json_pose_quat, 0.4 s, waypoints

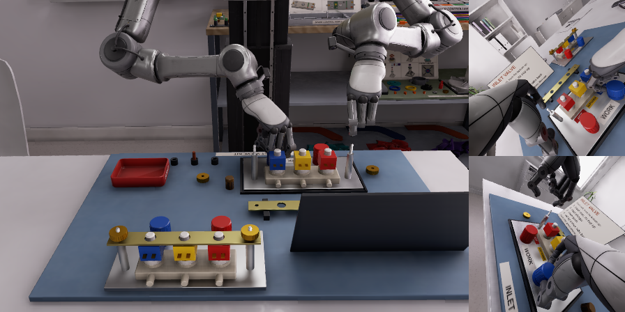R 502 21 45, 0 0 -100, 75 67 0, 18, tips 16 27 120, 18 74 123, 7 48 68, -11 47 60. L 536 191 126, 0 0 -100, -97 26 0, 27, tips 15 -20 122, 16 -81 124, 7 -47 80, -11 -43 71. Base. Camera 1364 -44 518, -88 -3 -48, -2 100 -2
{"right": {"position": [0.502, 0.021, 0.045], "rotation": [0.000, -0.409, -0.913, -0.001], "gripper": 0.018, "thumb": [0.016, 0.027, 0.120], "index": [0.018, 0.074, 0.123], "middle": [0.007, 0.048, 0.068], "ring": [-0.011, 0.047, 0.060]}, "left": {"position": [0.536, 0.191, 0.126], "rotation": [0.002, 0.608, -0.794, 0.001], "gripper": 0.027, "thumb": [0.015, -0.020, 0.122], "index": [0.016, -0.081, 0.124], "middle": [0.007, -0.047, 0.080], "ring": [-0.011, -0.043, 0.071]}, "base": [0.000, 0.000, 0.000]}

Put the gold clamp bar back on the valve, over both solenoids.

{"right": {"position": [0.501, 0.021, 0.064], "gripper": 0.025, "thumb": [0.015, 0.021, 0.121], "index": [0.017, 0.080, 0.123], "middle": [0.007, 0.048, 0.071], "ring": [-0.011, 0.046, 0.063]}, "left": {"position": [0.582, 0.192, 0.126], "rotation": [0.000, 0.642, -0.767, 0.000], "gripper": 0.029, "index": [0.016, -0.082, 0.124]}}
